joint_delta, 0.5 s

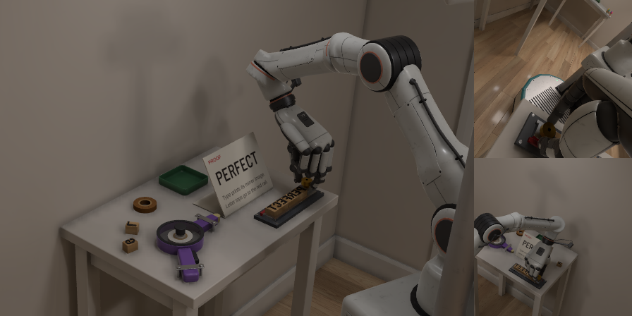R joints -5 42 74 -53 122 121, 596 -15 52, 0 1 -100, -92 -38 0, 12, tips 22 42 176, 22 87 178, 10 64 99, -14 59 88, -31 57 80. Torso joints 418. Camera -776 1041 993, 76 -47 -46, -50 -87 6

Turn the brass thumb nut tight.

R501500500500499501493t481506500i519494500m500500499r500500500l500500500
